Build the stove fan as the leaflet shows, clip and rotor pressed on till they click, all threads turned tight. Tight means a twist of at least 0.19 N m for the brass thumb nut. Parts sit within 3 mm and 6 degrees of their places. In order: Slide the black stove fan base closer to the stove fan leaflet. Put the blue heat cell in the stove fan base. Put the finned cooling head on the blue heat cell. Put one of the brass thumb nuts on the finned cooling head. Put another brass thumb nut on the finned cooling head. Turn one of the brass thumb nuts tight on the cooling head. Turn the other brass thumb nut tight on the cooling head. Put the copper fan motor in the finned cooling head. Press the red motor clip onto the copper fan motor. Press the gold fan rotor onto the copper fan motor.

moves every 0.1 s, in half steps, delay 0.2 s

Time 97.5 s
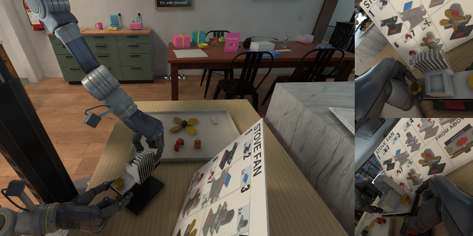C534 R463603322557517580581501442029t514518624i514578625m506545563r490543556l478541551e342577322 L480596346499600500401499510012t516472624i515434625m507457574r490460566l479461559e425570420

L497496501503408499500t499500500i500501500
L496498500501448498500t500487497i502514496m500500499r500499499l500500499
L497498501500498500500t503471489i505529488m500500497r500500497l500500497
L499500502500554500500t505463483i507536482
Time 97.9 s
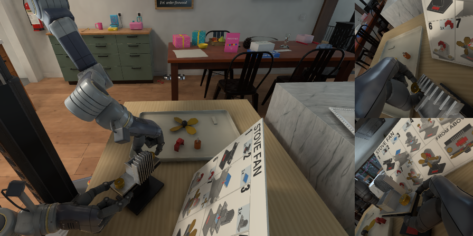C534 R463603322557517580581501442029t514518624i514578625m506545563r490543556l478541551e342577322 L480596346500600500420500440010t515471624i516435625m507457574r490460566l479461559e428560401

L498498504500592500500t503471488i505528488m500500497r500500497
L498498504499606502500t502471488i505528488m500500497r500500497l501499498
L499498502500608500500t500476491i504523491m500500497r500500497l501499498e488532582
L497498501498606499500t500478492i503522492m500500497r500500497l501499498
